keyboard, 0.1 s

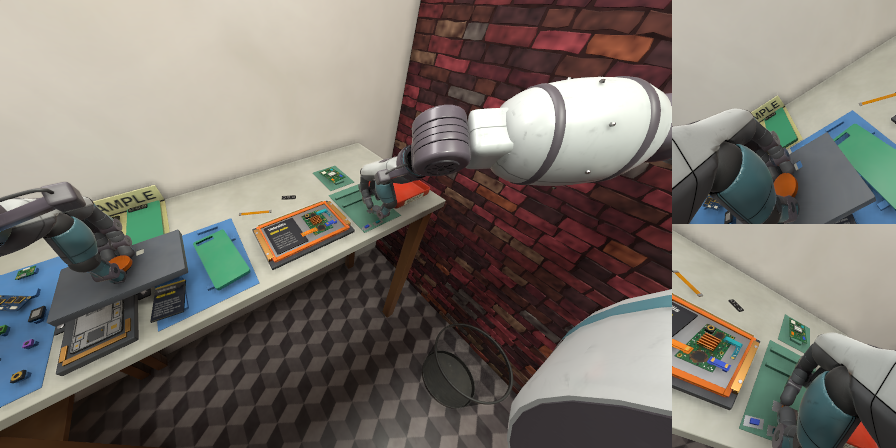R 95 387 445, 0 100 0, -40 0 92, 0, tips 24 45 133, 28 68 136, 9 54 85. L -360 310 224, 1 100 3, 53 2 -85, 28, tips 21 -35 154, 34 -83 155, 9 -83 154. Base. Camera 428, 0 70 71, 100 0 0

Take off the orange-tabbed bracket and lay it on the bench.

R> d12 f7 w4 L> x16
